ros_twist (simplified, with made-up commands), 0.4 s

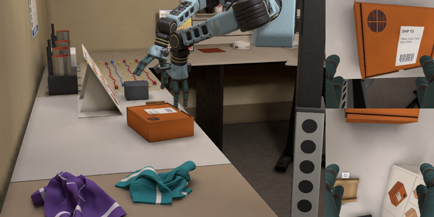R 547 25 172, 27 21 -94, 74 58 34, 112, tips 19 -66 131, 19 66 131, -19 66 131, -19 -66 131. L 377 302 166, 21 -26 -94, 58 -75 33, 112, tips 19 65 131, 19 -66 131, -19 -66 131, -19 65 131. Base. Camera -50 1961 575, 26 -93 -26, -96 -27 -2

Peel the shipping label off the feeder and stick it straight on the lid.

right_twist: {linear: {x: 0.001, y: 0.000, z: -0.001}, angular: {x: 0.00, y: 0.00, z: 0.00}}
right_gripper: {position: 0.112}
right_thumb: {thumb_x: 0.000, thumb_y: 0.000, thumb_z: 0.000}
right_index: {index_x: 0.000, index_y: 0.000, index_z: 0.000}
right_middle: {middle_x: 0.000, middle_y: 0.000, middle_z: 0.000}
right_ring: {ring_x: 0.000, ring_y: 0.000, ring_z: 0.000}
left_twist: {linear: {x: -0.041, y: 0.087, z: 0.027}, angular: {x: 0.16, y: 0.13, z: 0.01}}
left_gripper: {position: 0.112}
left_thumb: {thumb_x: 0.000, thumb_y: 0.000, thumb_z: 0.000}
left_index: {index_x: 0.000, index_y: 0.000, index_z: 0.000}
left_middle: {middle_x: 0.000, middle_y: 0.000, middle_z: 0.000}
left_ring: {ring_x: 0.000, ring_y: 0.000, ring_z: 0.000}
cmd_vel: {linear: {x: 0.000, y: 0.000}, angular: {z: 0.000}}
